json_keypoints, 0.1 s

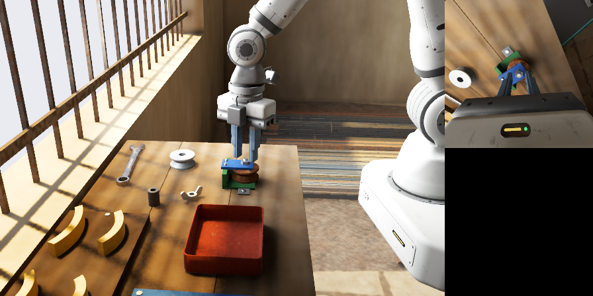R 430 -75 65, 0 0 -100, -76 65 -1, 28. Camera 551 766 456, -8 -91 -41, -100 9 -1
{"arm": {"points": [429.2, -74.1, 185.1, 447.8, -90.2, 65.3, 411.5, -59.0, 65.0]}}

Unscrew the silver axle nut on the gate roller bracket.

{"arm": {"points": [429.0, -74.1, 175.9, 447.8, -90.2, 56.1, 411.5, -59.0, 55.8]}}
